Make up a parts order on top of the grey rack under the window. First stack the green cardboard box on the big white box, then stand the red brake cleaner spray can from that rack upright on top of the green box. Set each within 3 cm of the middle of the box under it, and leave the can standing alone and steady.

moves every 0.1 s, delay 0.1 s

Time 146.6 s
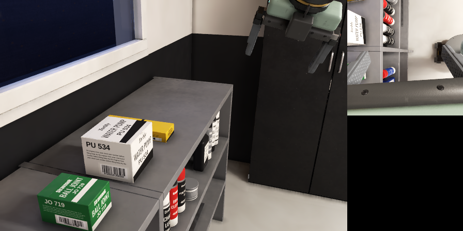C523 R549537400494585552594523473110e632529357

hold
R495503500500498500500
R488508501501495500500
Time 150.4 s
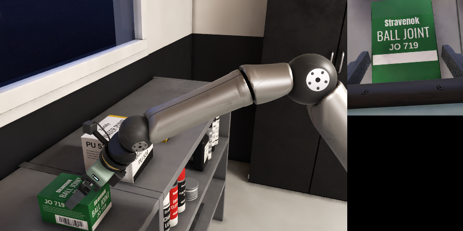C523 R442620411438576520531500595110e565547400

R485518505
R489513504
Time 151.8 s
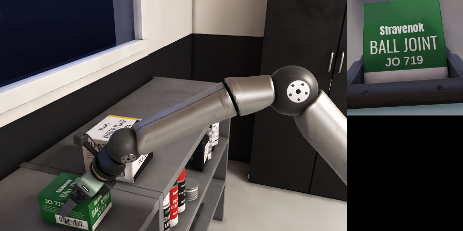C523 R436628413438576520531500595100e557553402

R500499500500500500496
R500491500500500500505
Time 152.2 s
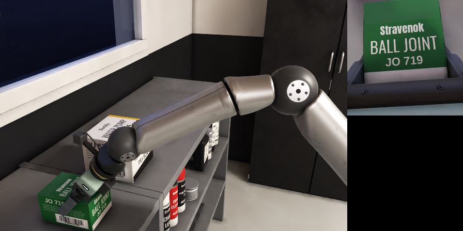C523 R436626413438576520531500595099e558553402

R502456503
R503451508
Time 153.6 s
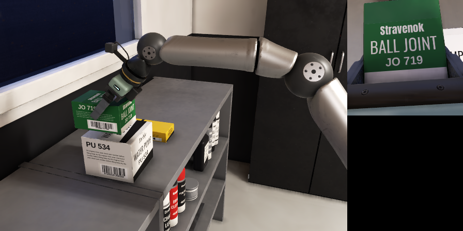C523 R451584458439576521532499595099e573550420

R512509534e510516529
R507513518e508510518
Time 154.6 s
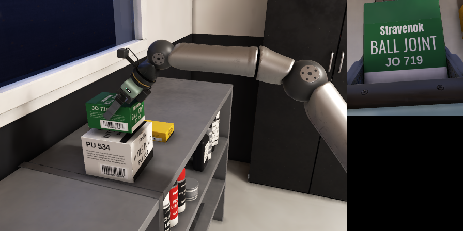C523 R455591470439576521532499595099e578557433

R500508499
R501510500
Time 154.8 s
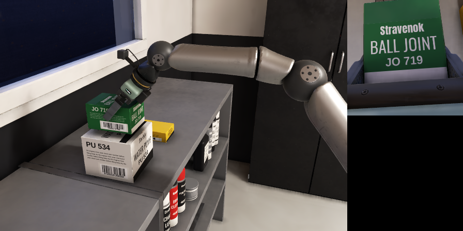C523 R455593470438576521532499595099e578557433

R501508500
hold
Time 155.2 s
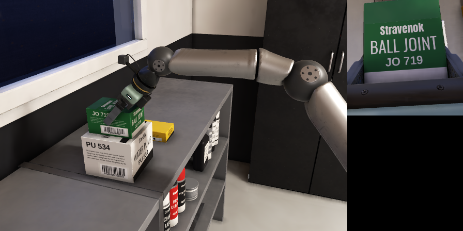C523 R455595470438576521532500595110e578558434

hold
hold
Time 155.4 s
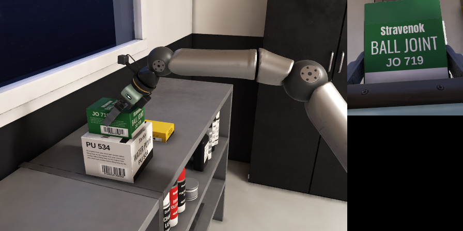C523 R455595470438576521532499595110e578558434

hold
hold
R506493498
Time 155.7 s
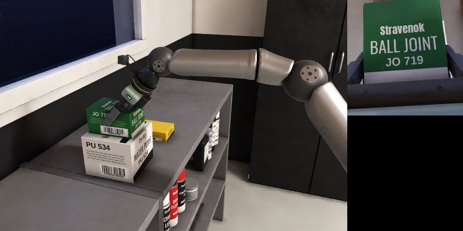C523 R455595470438576521532499595110e578558434

R513484496
R522474493
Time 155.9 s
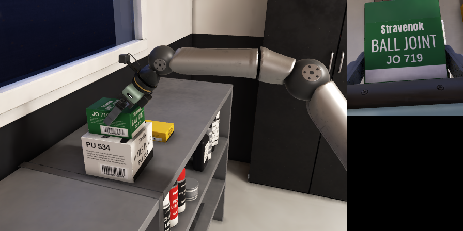C523 R458592469438576521532499595110e581555433

R528470491
R538478492500501501500
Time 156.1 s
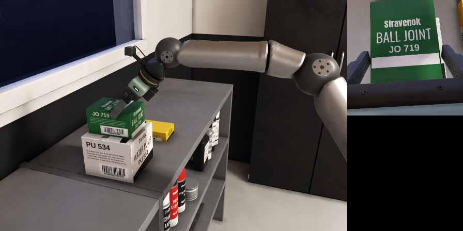C523 R464585467438576521532499595110e587550430

R546491495500501502500e550480497
R549506498500501502500e555489506
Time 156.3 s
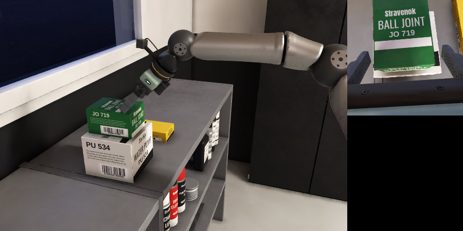C523 R471583466438575522533499594110e592547429

R549517501500501502500e556497510
R549522500501501502500e555502510
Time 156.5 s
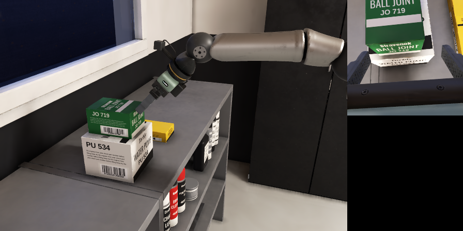C523 R482585466436574523534500594110e604544430

R549523501501501502500e553502505
R546526502500501503500e549505504
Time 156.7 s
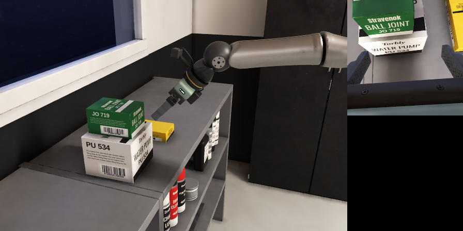C523 R493590466435572524535499594110e616545432

R543530503500501503497e545506501
R539535505501501503500
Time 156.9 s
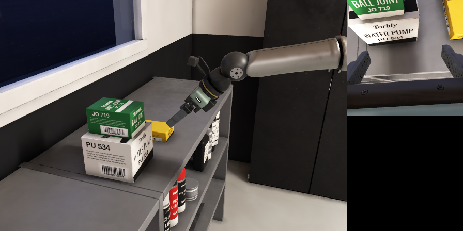C523 R503596466434571525535500594110e627545432

R533540506501500504496
R526544507501500504496
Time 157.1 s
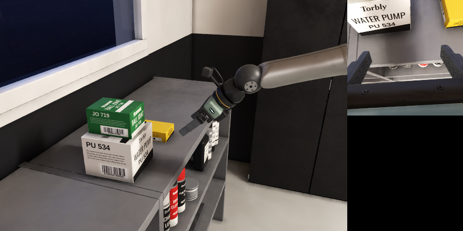C523 R511604467432568526536500593106e635546431

R521547509501501504500
R513542507502500503496
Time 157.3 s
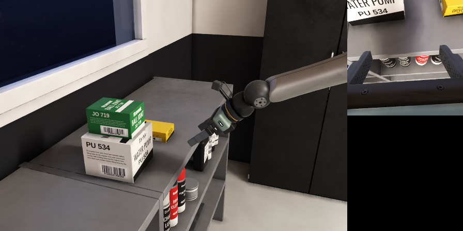C523 R517614469430566527536500593103e639546430

R507536506501500502500
R504534505501500502495e455479477
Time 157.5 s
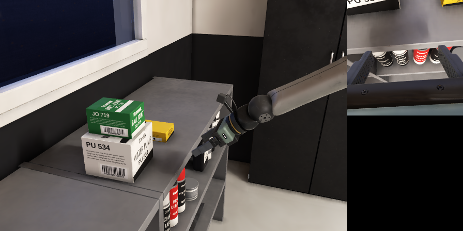C523 R519625471428564528536500593099e633541425

R504535505501500503500e450485482
R504535508501500504500
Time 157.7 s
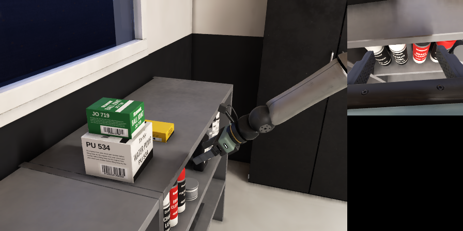C523 R520631471427562528536500593094e627539422

R506540511501501504496
R506547511502501503500e462514520
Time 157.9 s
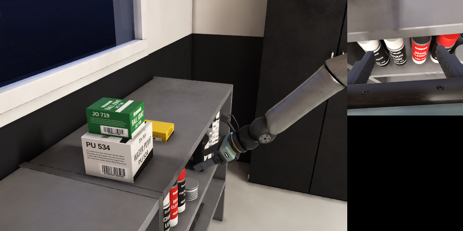C523 R521639473425560528535501593090e618538422

R505551511503501504495e459520525
R505552511502501504500e459527528
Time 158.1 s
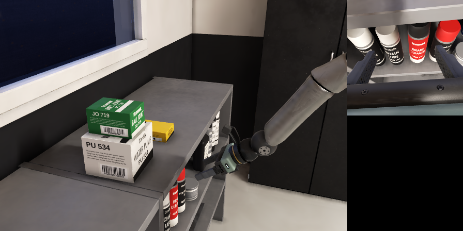C523 R521650475423557529536500593085e611541426

R506553511502501504496e455532526
R504552511502500504500e451537524
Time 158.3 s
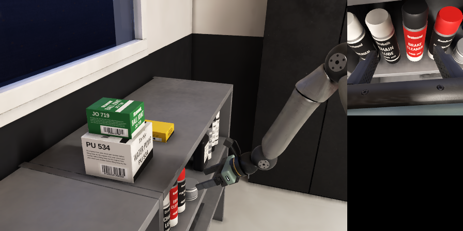C523 R523661478421554530536500593081e602547433

R501552512502500504496e452543523
R493550514501500504500e457547522
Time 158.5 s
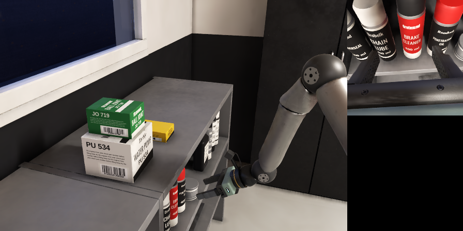C523 R523673480420551531536500593077e591555438

R483544516501501503500e462546517
R475533516501501502500e463537505
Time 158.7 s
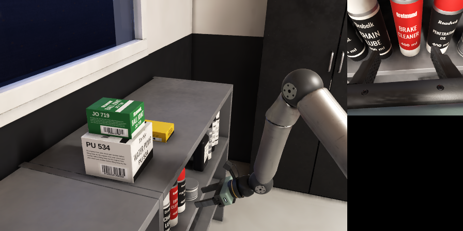C523 R521684483418548531536501593077e581565443

R471522514e464528495
R475512510e470518490
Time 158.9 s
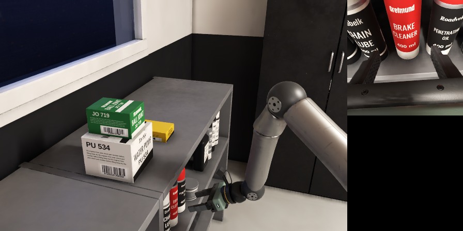C523 R515690487417547532536500593077e573574445

R483505507e479510490
R492501503e489504494
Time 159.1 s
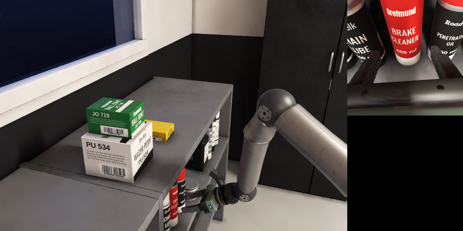C523 R510692489417547532536500593077e566579443

R498500501
hold
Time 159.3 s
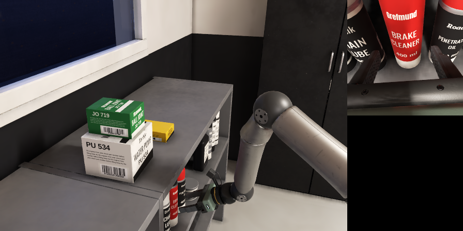C523 R508692489418547532536500593077e564580441

hold
R492501503e492504495
R484502507e483508490
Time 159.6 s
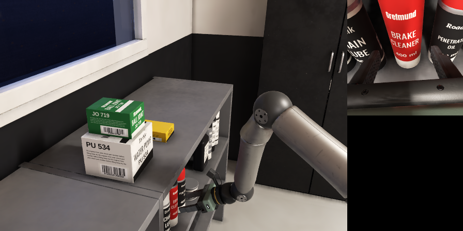C523 R508693490418547532536500593077e562580440

R478502508e480510488
R478501510e481511488
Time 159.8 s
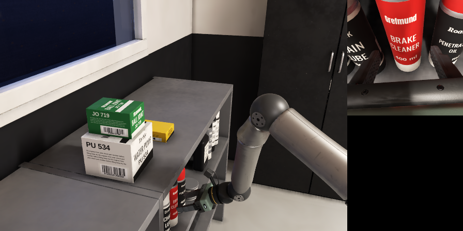C523 R505693491418547532536500593077e560581439

R477502509
R478502509
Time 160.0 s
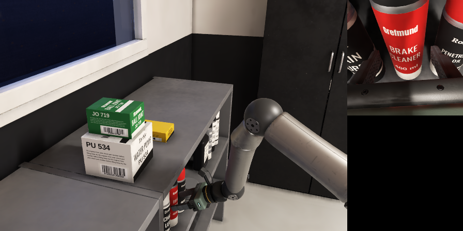C523 R499694493418547532536500593077e555585436

R483502508
R487501505
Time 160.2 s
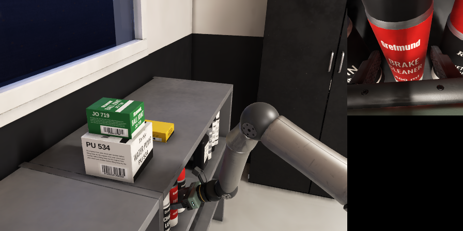C523 R494694496418547532536500593077e554587436

R493500502
R498500501
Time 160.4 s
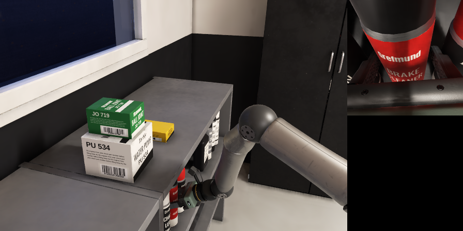C523 R492694496418547532536500593077e553587436

hold
R500500500
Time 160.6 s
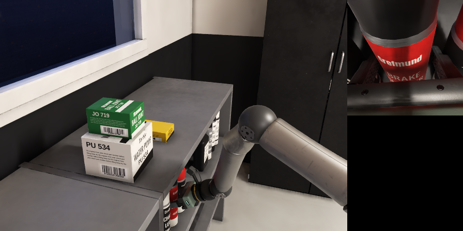C523 R492694497418547532536500593077e553587436

R500500500500500500493
hold
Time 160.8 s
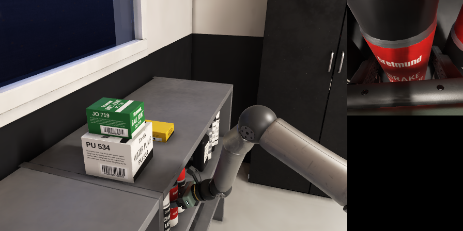C523 R492694497418547532536500593077e553587436

R500500500500500500493
hold
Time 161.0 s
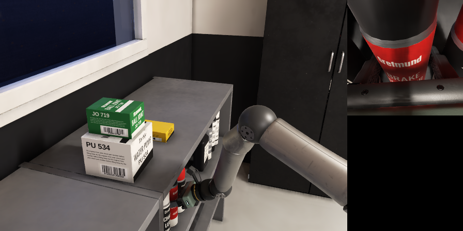C523 R492694497418547532536500593065e553587436

R500500500500500500493
hold
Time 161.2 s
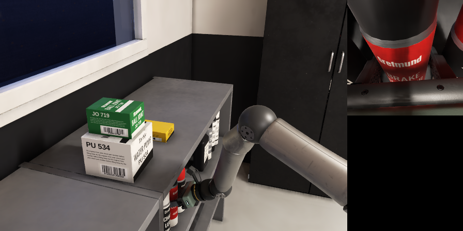C523 R492694497418547532536500593063e553587436

R501499499
R505494498
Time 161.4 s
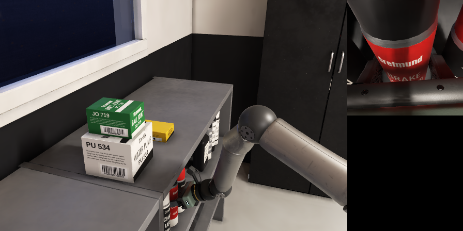C523 R492694496418547532536500593063e553587436

R512489496500500500493
R525488491501500500504
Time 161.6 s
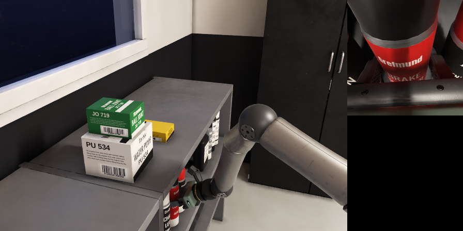C523 R493693496418547532536500593063e553586436

R537492486
R544495483
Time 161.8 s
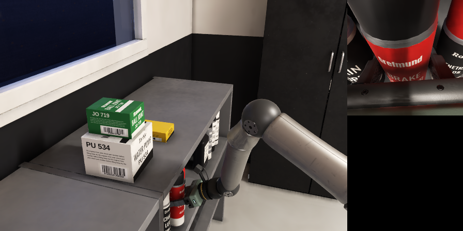C523 R500691493418547532536499593063e555583435

R547494482e515485505
R544485481
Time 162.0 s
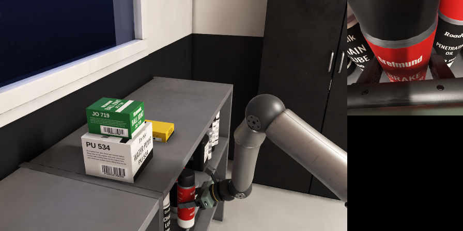C523 R512689488418547533537499593063e559578435

R537474482
R521462485
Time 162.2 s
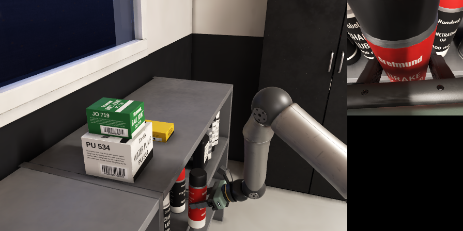C523 R519686485418547532537499593063e561575435

R507452490
R499447491
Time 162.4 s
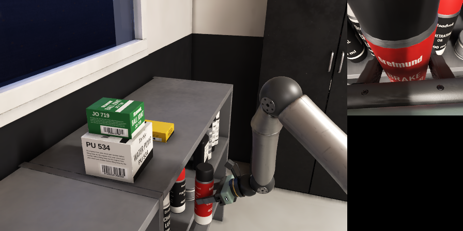C523 R523677482418547532536499593063e564567432

R497446492
R496446492
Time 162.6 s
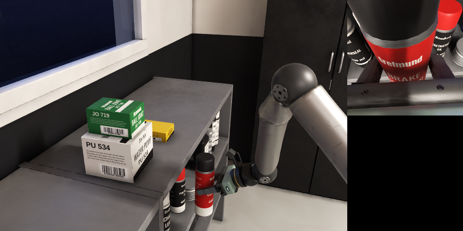C523 R522665480418547532536499593063e568557426

R496446492
R496446492
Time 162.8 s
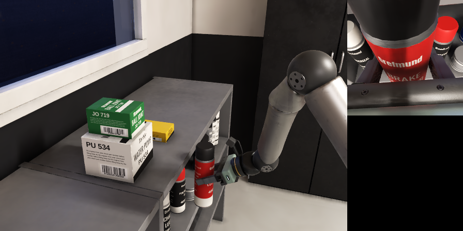C523 R521651478418547532536500593063e577545414

R496447493
R495447493
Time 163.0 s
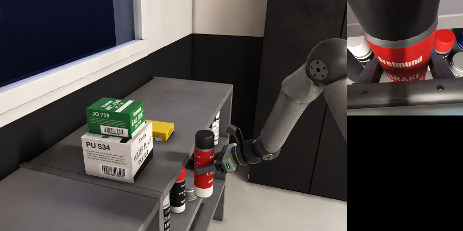C523 R521642477418547532536500593063e581541411

R496447493
R496446492
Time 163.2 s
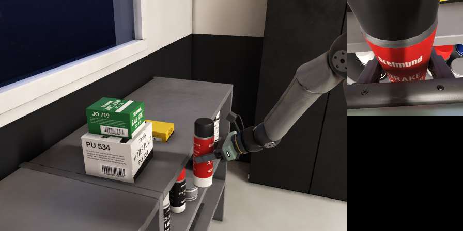C523 R520630475418547532537500593063e588535403

R496447492
R496447492
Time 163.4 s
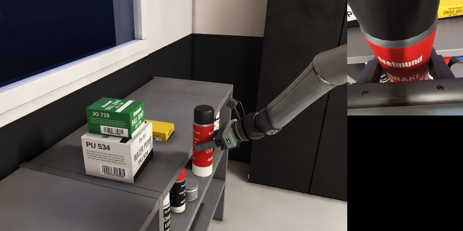C523 R519619474418547532536500593063e596531397

R496447492
R496447492
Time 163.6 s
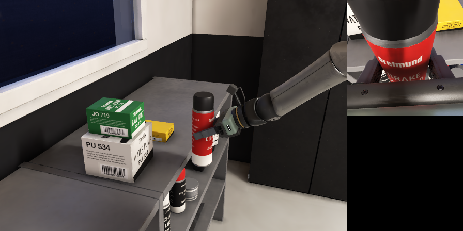C523 R518604471418547532536499593063e606527388

R496447492
R495447493
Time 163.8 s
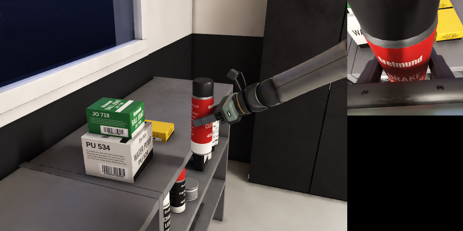C523 R517596470418547532536499593063e609527386

R494447493
R490448493
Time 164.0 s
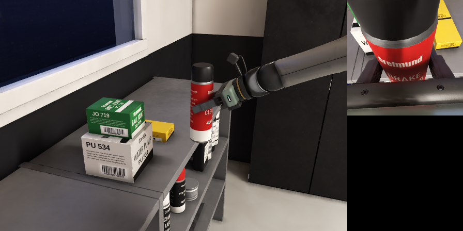C523 R515581468418547532536499593063e616526381

R485449494
R479452495
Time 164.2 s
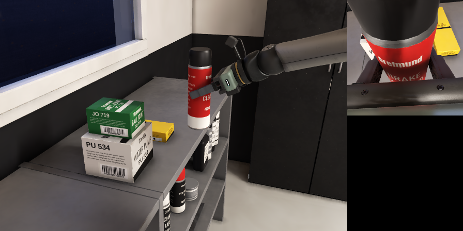C523 R512570467418547532536499593063e617526379

R474455496
R467460498
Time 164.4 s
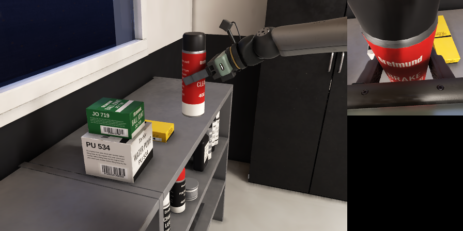C523 R508562466418547532536499593063e617526379

R460467500
R453477501
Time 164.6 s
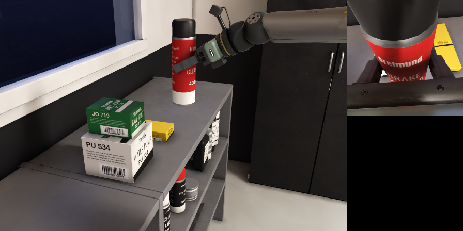C523 R500554466418547532536499593063e613526381

R450485503500500501500
R449492505
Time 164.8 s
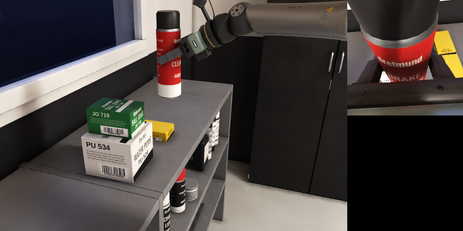C523 R490550466418548532536500593063e606527385

R448496506
R448498506
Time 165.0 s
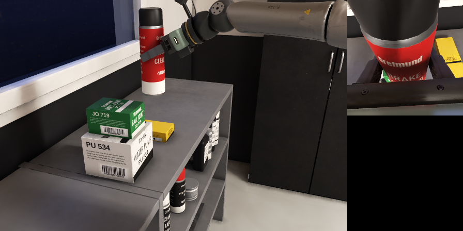C523 R478549468418548532536500593063e597529389

R449499506500500501500
R455503506e457521511
